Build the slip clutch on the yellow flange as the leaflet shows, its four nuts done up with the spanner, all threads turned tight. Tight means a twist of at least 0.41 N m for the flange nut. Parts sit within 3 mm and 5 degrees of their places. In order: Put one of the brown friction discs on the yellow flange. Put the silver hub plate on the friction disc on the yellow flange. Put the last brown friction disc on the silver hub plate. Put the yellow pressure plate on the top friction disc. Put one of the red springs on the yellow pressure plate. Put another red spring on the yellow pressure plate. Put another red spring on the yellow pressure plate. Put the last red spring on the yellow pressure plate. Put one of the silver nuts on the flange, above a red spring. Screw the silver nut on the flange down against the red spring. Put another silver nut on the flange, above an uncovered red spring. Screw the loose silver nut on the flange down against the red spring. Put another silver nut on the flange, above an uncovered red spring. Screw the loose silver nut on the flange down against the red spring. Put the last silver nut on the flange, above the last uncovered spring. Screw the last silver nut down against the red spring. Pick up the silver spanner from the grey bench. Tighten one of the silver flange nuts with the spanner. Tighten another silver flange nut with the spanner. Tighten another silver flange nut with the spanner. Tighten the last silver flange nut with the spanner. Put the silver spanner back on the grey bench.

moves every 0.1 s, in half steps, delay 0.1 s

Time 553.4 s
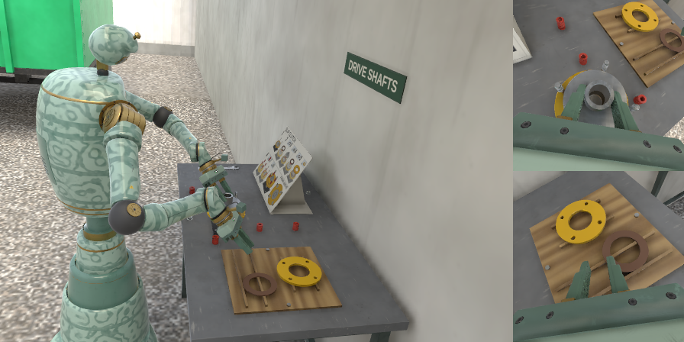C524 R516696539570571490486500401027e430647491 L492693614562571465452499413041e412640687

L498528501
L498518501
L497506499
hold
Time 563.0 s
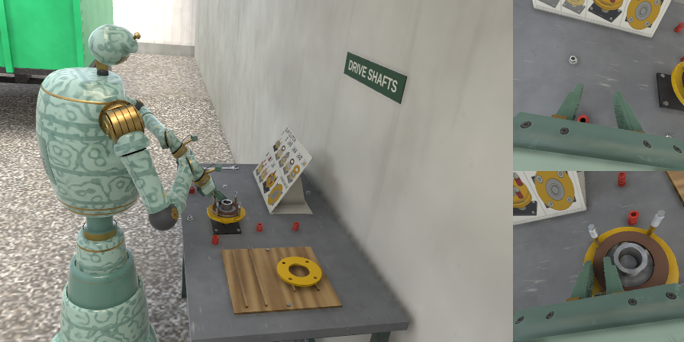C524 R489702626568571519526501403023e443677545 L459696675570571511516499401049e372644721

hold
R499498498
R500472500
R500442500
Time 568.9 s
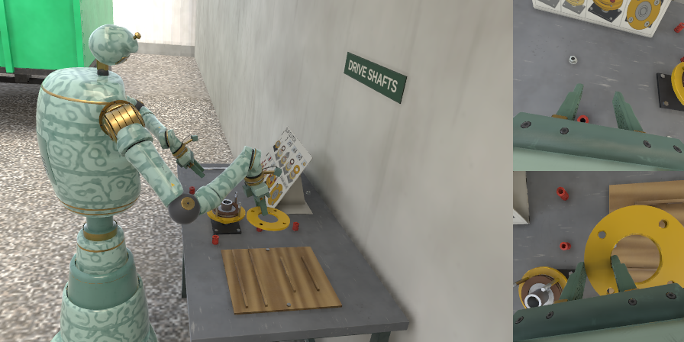C524 R522682583528595515541502409040e463654521 L460696675570571511516499401049e372644721

R413458572498490501500
R413462572e528492537
R415468573499502498500
R413476575499508496500
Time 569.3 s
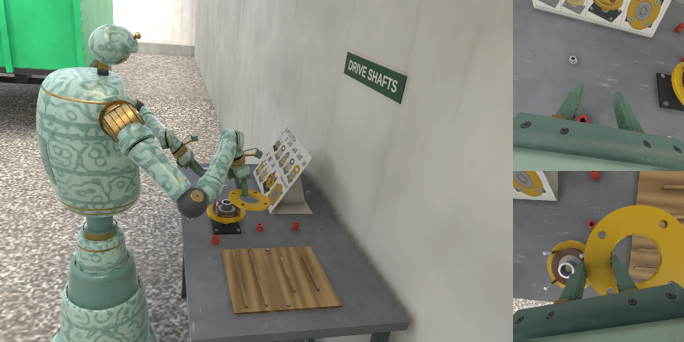C524 R503674598526595515547501412040e468651526 L460696675570571511516499401049e372644721

R413486575502514492500
R413496575502520489500
R418514571502522489500e530484582
R426528565500520490500e526482579
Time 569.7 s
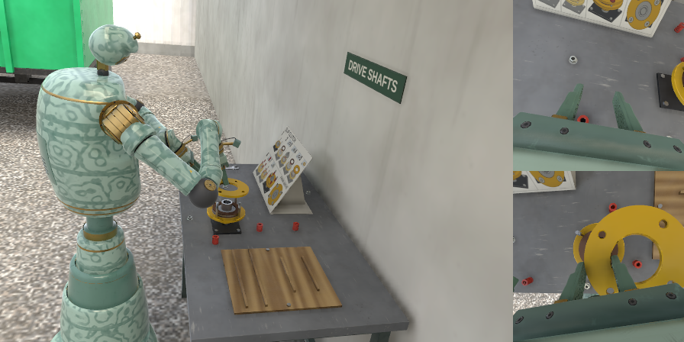C524 R484673613531594513536501407040e475648540 L460696675570571511516499401049e372644721

R445538547500514493500e509496562
R468540527499508496500e493514536
R482524510e492514517
R494504502e500502507
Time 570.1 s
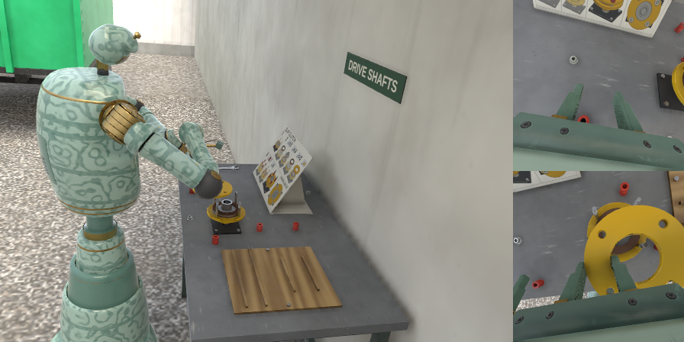C524 R473682624537592510525501403040e476649552 L460696675570571511516499401049e372644721

Re503494505
hold
R502496499496500498500
R517498503
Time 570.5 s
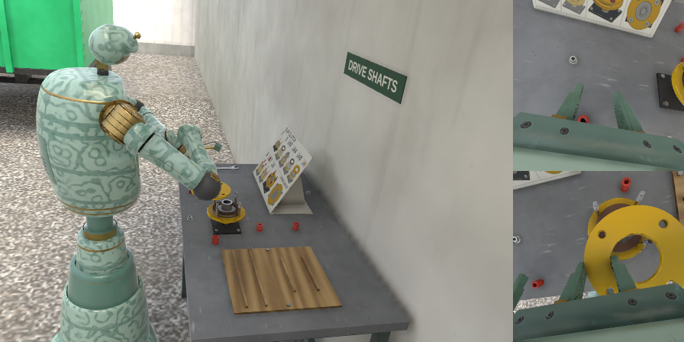C524 R472683624537592510524501403040e475650553 L460696675570571511516499401049e372644721

R535498508
R543500509
R543502509496500498500
R541504510
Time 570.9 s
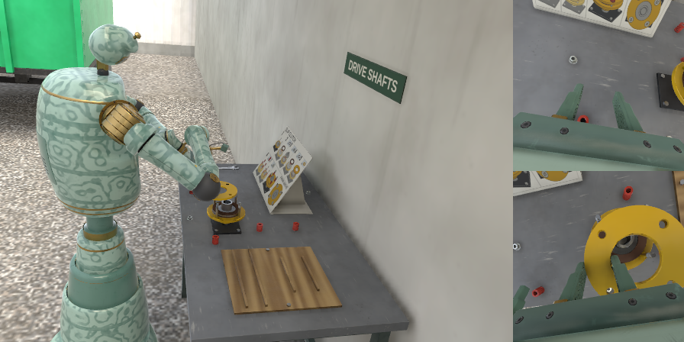C524 R479684626537592510525501403040e475651553 L460696675570571511516499401049e372644721

R540506509496498498500
R532512507
R519520504
R508518502
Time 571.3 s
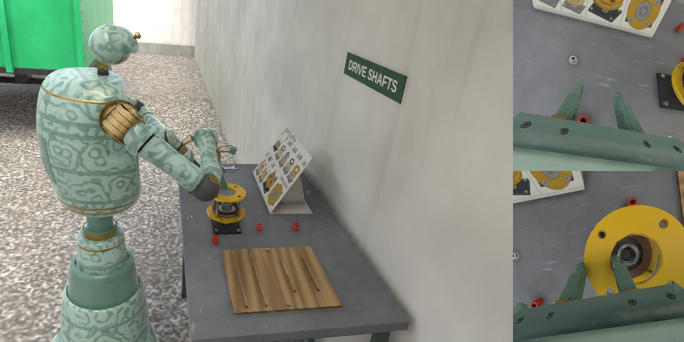C524 R487687628537592510526500403040e474652553 L460696675570571511516499401049e372644721

R502514499
R499512498
R499512498
hold
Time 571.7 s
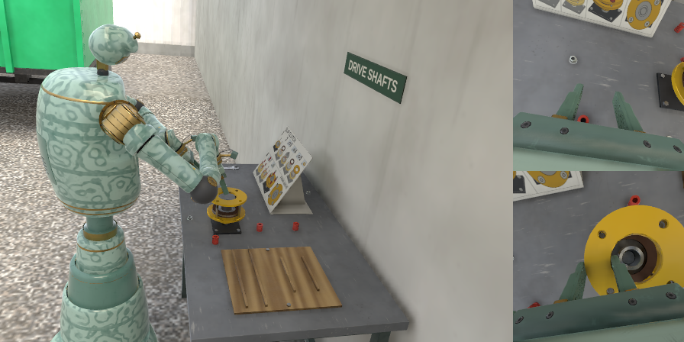C524 R488692628537592510526500403040e473654552 L460696675570571511516499401049e372644721

hold
hold
hold
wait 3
R498512497
